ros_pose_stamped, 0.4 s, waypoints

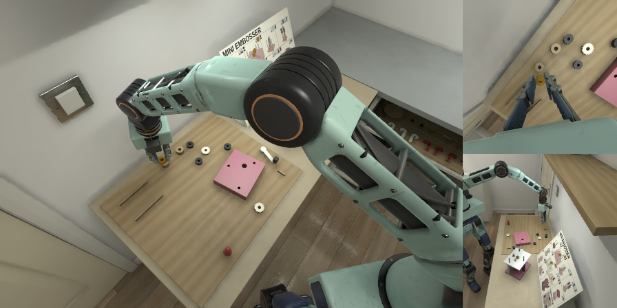R 513 470 94, 14 2 -99, 12 -99 -1, 24. Base. Camera 68 356 743, 54 -14 -83, -18 -98 4
pose: {position: {x: 0.5127, y: 0.4701, z: 0.0943}, orientation: {x: -0.996, y: -0.060, z: -0.072, w: 0.007}}
gripper: {position: 0.0236}
base: {forward: 0.0000, left: 0.0000, turn_left: 0.000}

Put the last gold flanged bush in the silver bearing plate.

pose: {position: {x: 0.5339, y: 0.3278, z: 0.1359}, orientation: {x: -0.996, y: -0.060, z: -0.069, w: 0.004}}
gripper: {position: 0.0000}
